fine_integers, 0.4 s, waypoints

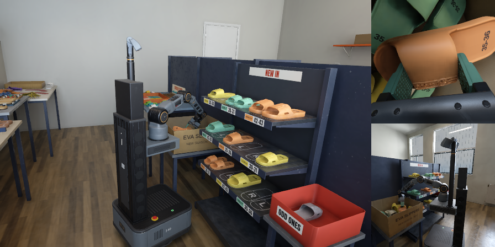R 547 222 710, -38 39 -83, -60 58 55, 70. Base. Camera -833 -1420 1375, 60 75 -27, 78 -62 3
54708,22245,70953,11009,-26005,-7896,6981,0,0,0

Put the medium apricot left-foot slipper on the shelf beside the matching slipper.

53605,21646,85725,9812,-26743,-7298,6043,-4,0,4
